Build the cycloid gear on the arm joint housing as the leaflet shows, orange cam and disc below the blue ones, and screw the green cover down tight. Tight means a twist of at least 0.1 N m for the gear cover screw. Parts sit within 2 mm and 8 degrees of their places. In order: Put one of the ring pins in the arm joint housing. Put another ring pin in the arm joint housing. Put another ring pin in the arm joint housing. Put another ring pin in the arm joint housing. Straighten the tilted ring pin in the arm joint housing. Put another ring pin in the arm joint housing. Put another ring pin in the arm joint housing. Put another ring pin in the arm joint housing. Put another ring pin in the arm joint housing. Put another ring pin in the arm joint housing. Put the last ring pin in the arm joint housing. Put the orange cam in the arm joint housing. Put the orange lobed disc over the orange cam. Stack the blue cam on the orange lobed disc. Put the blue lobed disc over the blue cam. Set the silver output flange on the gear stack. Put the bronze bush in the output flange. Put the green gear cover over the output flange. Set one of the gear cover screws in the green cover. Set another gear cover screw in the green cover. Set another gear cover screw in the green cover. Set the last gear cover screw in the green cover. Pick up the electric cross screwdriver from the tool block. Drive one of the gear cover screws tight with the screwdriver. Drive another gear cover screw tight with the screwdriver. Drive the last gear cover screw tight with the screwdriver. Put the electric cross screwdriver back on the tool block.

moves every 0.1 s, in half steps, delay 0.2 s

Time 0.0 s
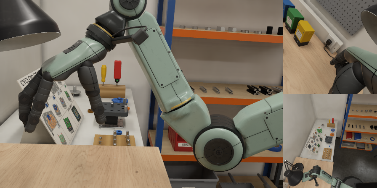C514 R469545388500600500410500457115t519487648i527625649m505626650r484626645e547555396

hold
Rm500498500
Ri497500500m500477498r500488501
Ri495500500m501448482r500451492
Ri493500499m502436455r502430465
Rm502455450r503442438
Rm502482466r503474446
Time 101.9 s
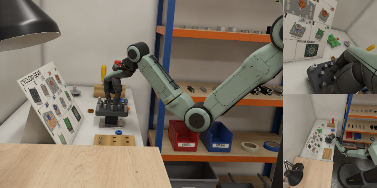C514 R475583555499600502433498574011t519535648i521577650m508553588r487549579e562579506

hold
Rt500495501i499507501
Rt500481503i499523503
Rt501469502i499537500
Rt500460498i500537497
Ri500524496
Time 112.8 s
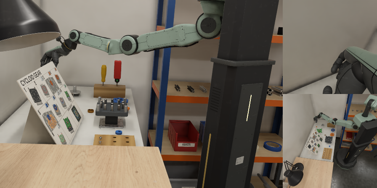C514 R370575656472590467423500564025t522526629i522587630m508553590r487549580e490528623

R500520500e500522500
R500534500e500536500
R500544500e500544500
R500554500e500546500
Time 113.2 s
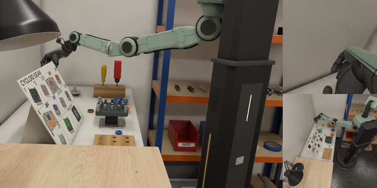C514 R370579656472590467423500564025t522526629i522587630m508553590r487549580e490531623

R500554500e500544500
R502548501e500544500
R502542501e500542500
R500536500e500540500
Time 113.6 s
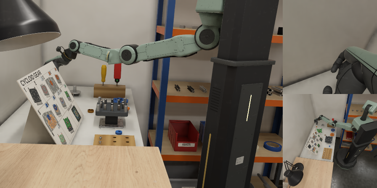C514 R370590656472590467423500564025t522526629i522587630m508553590r487549580e490540623

R500536500e500540500
R500540500e500540500
R500540500e500540500
R500536500e500542500
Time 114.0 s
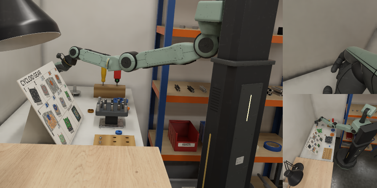C514 R370599656472590467423500564025t522526629i522587630m508553590r487549580e490550623

R500526500e500540500
hold
hold
hold
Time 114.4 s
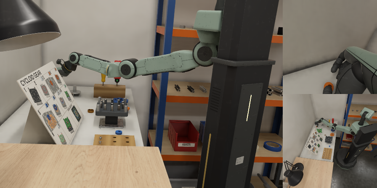C514 R370606656472590467423500564025t522526629i522587630m508553590r487549580e490559623

hold
hold
R512502507
R526498518
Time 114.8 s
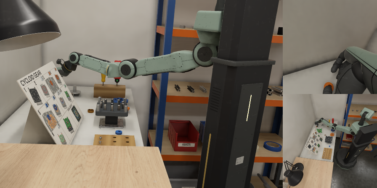C514 R370606656472590467423500564025t522526629i522587630m508553590r487549580e490559623

R541494532
R552492541
R560494547
R557494544498500499500
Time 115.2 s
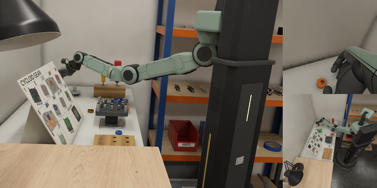C514 R377605661472590467423499564025t522526629i522587630m508553590r487549580e494566624

R544494535
R529496525
R516498512
hold
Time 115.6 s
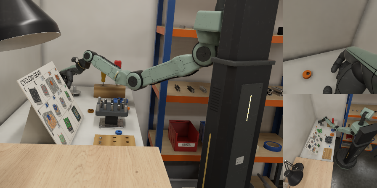C514 R388604670472590467423499564025t522526629i522587630m508553590r487549580e501575629

hold
hold
R489502491
R475504480
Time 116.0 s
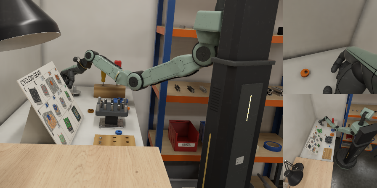C514 R389604671472590467423500564025t522526629i522587630m508553590r487549580e502576629

R459506468
R447508458
R442508454500500500500
R445508454
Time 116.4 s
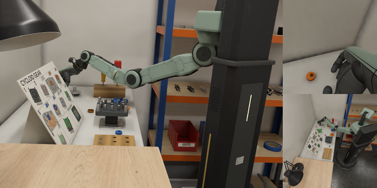C514 R382605665472590466423500564025t522526629i522587630m508553590r487549580e499572628

R457506464
R470504477
R486502489
hold
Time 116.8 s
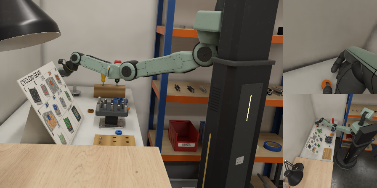C514 R372606657473590466423501564025t522526629i522587630m508553590r487549580e491561623

hold
hold
R500508500499510502500
R500516500499520502500
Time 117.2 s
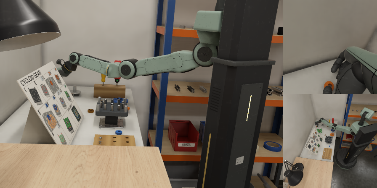C514 R371606656472590466423500564025t522526629i522587630m508553590r487549580e490559623

R500524500500528500500
R500524500500532500500
R501522498502526501500
R500520500503518500500
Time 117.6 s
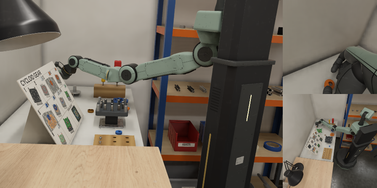C514 R370610656467590471435501576025t522526629i522587630m508553590r487549580e491565620

R500522500501510498500
R501522498
R501516498
hold
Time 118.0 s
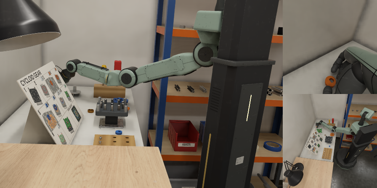C514 R370615656464590475444500583025t522526629i522587630m508553590r487549580e491569616

R500504500
hold
Rt500501501i500499501
Rt500505501i500496501
Rt500505500
Ri500495500
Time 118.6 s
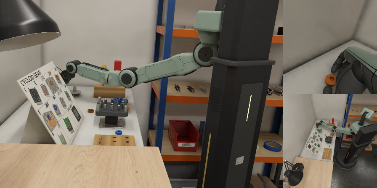C514 R370616656464590476444500583024t522526629i522586630m508553590r487549580e491569616

Rt500503500i501495500
Ri501495500
Rt500502500i501495500
Rt499503500i500495500
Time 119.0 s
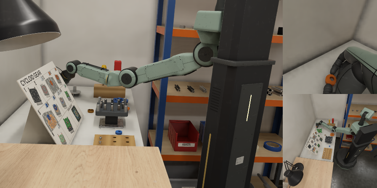C514 R370616656464590476444500583016t523531629i523580630m508553590r487549580e491569616

Rt500499500i500499500
Rt500501499i500498499m500500498r500500498
Rt500502499m500499496r500500496
R500498500t500504499i501496498
R500490500m500500496r500500496
R500482500i501496499m500500496r500500497
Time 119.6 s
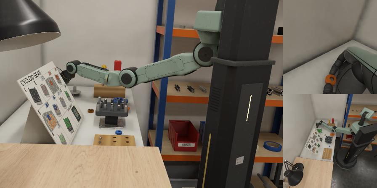C514 R370616656464590476444500583013t523532628i523576630m508552588r487549578e491569616

R500478500t500501499i500497499m500500496r500500497
Rm500501497r500501498
R500496500m500501499
hold
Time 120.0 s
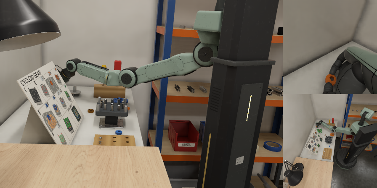C514 R370613656464590476444500583012t523534629i524577631m508552583r487549574e491569616

hold
R500496500
R500490500e500492500
R500480500e502480501
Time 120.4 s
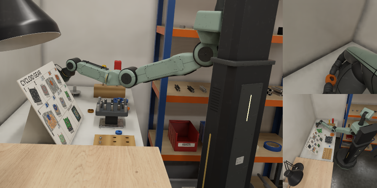C514 R370612656464590476444500583013t523533628i523577631m508553581r487550573e491569616

R502470501e502470501
R502462501e502464501
R500454500e500462500
R500454500e500462500
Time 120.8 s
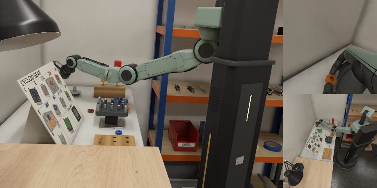C514 R370607656464590476444500583013t523533628i523577631m508553581r487550573e491565616

R500460500e500462500
R500466500e500464500
R500466500e500466500
R500466500e500466500
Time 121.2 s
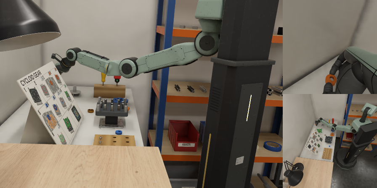C514 R370597656464590476444500583013t523533628i523577631m508553581r487550573e491556616

R500466500e500466500
R501464498e500466500
R501464498e501464498
R500462500e500460500
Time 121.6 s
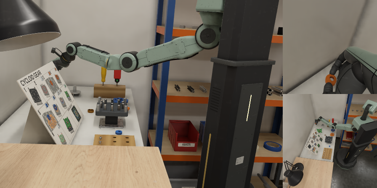C514 R370590656464590476444500583013t523533628i523577631m508553581r487550573e491549616

R500462500e500462500
R500462500e502464501
R502464501e502464501
R502462501e502462501
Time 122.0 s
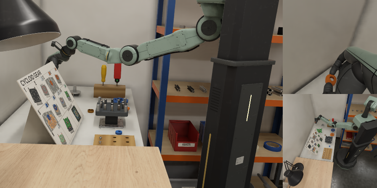C514 R370581656464590476444500583013t523533628i523577631m508553581r487550573e491540616

R500460500e500460500
R500460500e500460500
R500462500e500462500
R500464500e500464500
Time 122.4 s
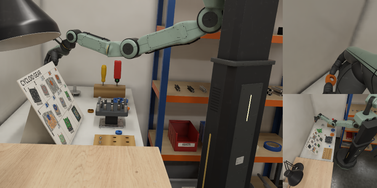C514 R370573656464590476444500583013t523533628i523577631m508553581r487550573e491532616

R500464500e500464500
R500466500e500464500
R500466500e500464500
R500466500t499501500m500500501e500466500
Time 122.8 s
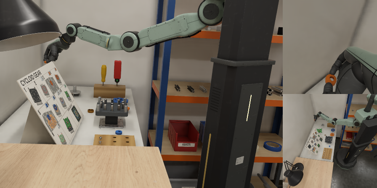C514 R370564656464590476444500583013t523533628i523577631m508553581r487550573e491523616

R500470500e503468500
R500480500e503472500
Re503482500
hold
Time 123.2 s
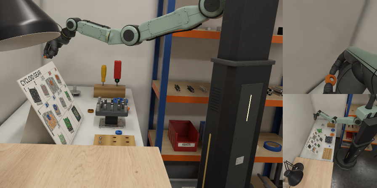C514 R370558656464590476444500583013t522533629i523577631m508553582r487550573e491516616

hold
hold
hold
R518508494
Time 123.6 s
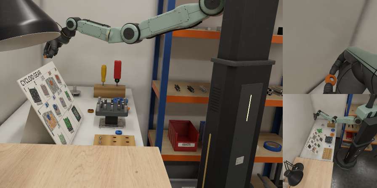C514 R370558656464590476444500583013t522533629i523577631m508553582r487550573e491513616

R535522487500496500500
R553536481499488502500
R563542478497480500500
R571548474498474499500
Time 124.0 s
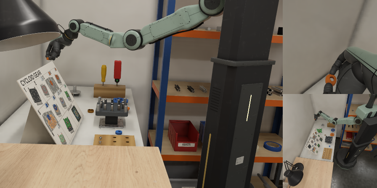C514 R375561654464590475442500582013t522533629i523577631m508553582r487550573e495521615

R575550472498466499500t500502499i501496499m500500499
R579556471497462498500m500500498r500500499
R579556471497462498500i501495498m500500497r500501498
R579556471497462498500
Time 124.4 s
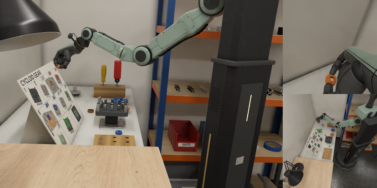C514 R391572648470590467426500568013t522533629i524577631m508553582r487550573e508539614

R579554471497462498500m500500498r500501498
R579554471496462499500t500502498
R579554471497460498500
R579554471497460498500
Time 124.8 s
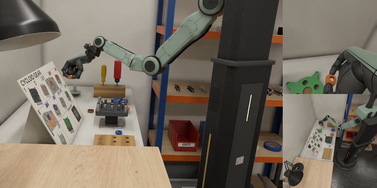C514 R409584641482590460410502545012t522533629i524576631m508553579r487551570e521551613

R579554471497462498500
R580556469497462498500
R579556468498462499500
R576556471500468497500
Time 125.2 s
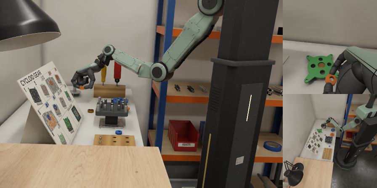C514 R427596634495589456402503517012t522533629i524576631m508553578r487551570e531558612

R571558472500478497500
R553552478498486499500
R530542488i500496498
R511532496t500501499m500500501r500499501
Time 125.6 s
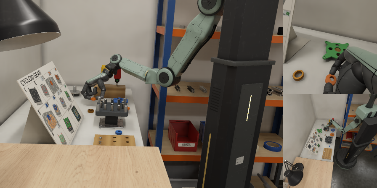C514 R444609628505590456400504497012t522533629i524576631m508553578r487551570e540563609

R503526500i500497499m500500502r500499502
R499516502
R500506500m500500502r500500502
hold
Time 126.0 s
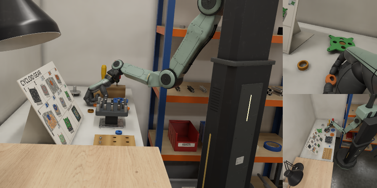C514 R446615627506589455400504495013t522533629i523577631m508553580r487550571e543565608

hold
Rm500500501
Rt500501500i500499500
Rt500499500i500500501m500500499
Ri500501500m500500499
hold
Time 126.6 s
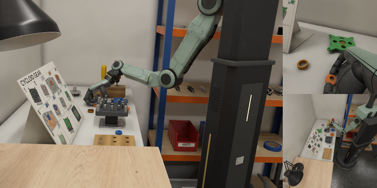C514 R446616627506589455400504495013t522533629i523577631m508553582r487550572e542565608

Rt500499500i500501500
Rt500498500i500502500
Rt500494500i499507499m500500501
Rt500492500i499511499m500500505r500499504
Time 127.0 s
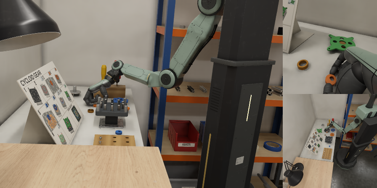C514 R446616627506589455400504495015t522532629i523578631m508553581r487550572e542565608

Rt500495500m500499506r500498505
Rt500499500i500503500m500500506r500499505
R499494502501502498500i500500501r500500503
R500486500501506498500t500501500m500500502r500500502
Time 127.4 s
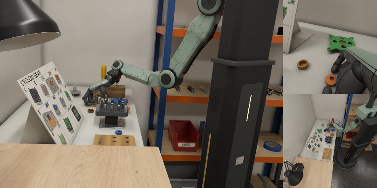C514 R446616627506589455400504495027t522524629i522588630m508552585r487549576e542565608

R501484498502514497500i500499500
R503488500507524495500m500500501
R500494500508532493500
R500498500508534493500
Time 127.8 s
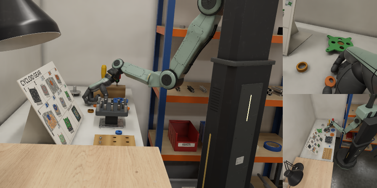C514 R446613627505590456400506501026t522525629i522588631m508552589r487549579e544566606

R501500498511532493500
R501500498511532493500
R500500500508532493500
R500500500508532493500
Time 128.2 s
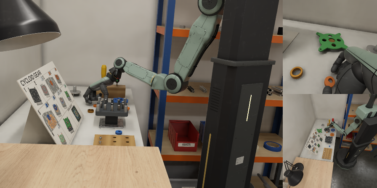C514 R446613627499592462404510526026t522525629i522587630m508553589r487548579e549569600

R501500498511532493500
R500500497511532493500
R500500497509532495500
R501500498508532493500
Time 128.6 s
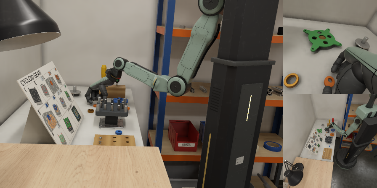C514 R446613627495595468414512550026t522525629i522587630m508553589r487548579e552571595

R500500500509532492500
R498500499511532493500
R500500497511532493500
R501500498509532492500
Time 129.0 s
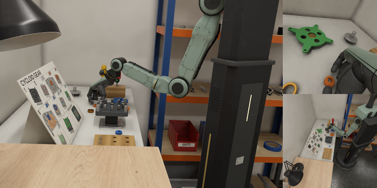C514 R446613627493597476431513571026t522525629i522587630m508553589r487548579e553571592

R498500499508534493500
R498500499509534492500
R501500498509532492500
R498500499509532492500
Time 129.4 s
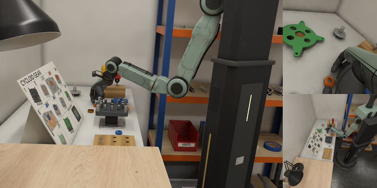C514 R446613628493599485452510587026t522525629i522587630m508553589r487548579e550570590

R500502497509532492500
R498500499509532492500
R500502500508530493500
R498502499508528493500
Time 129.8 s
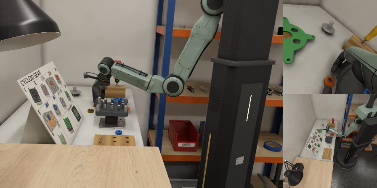C514 R446613628496600493476506597025t522525629i522587630m508553589r487548579e544569588

R500510497507522495500
R500518497504512498500
R500516500501504498500
hold
